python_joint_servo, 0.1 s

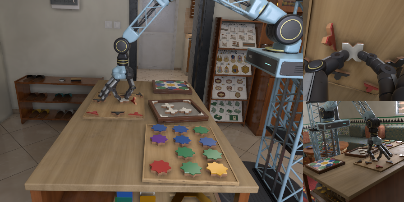R joints 5 60 3 80 -4 40 -25, 843 -41 42, 0 0 -100, 91 41 0, 18, tips 0 -22 176, 30 117 163, 0 19 179, -30 117 163. Torso joints 585. Base. Camera 680 1173 466, 0 -94 -34, -100 -2 4
arm.servo_j([0.089, 1.050, 0.056, 1.390, -0.068, 0.706, -0.429])
arm.gripper.move(0.018)
arm.move_thumb(0.000, -0.022, 0.176)
arm.move_index(0.030, 0.117, 0.163)
arm.move_middle(0.000, 0.019, 0.179)
arm.move_ring(-0.030, 0.117, 0.163)
torso.move(0.585)
base.move(0.000, 0.000, 0.000)

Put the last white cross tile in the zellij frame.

arm.servo_j([0.089, 1.048, 0.056, 1.391, -0.067, 0.707, -0.429])
arm.gripper.move(0.003)
arm.move_thumb(0.000, -0.004, 0.168)
arm.move_index(0.030, 0.109, 0.169)
arm.move_middle(0.000, -0.010, 0.165)
arm.move_ring(-0.030, 0.109, 0.169)
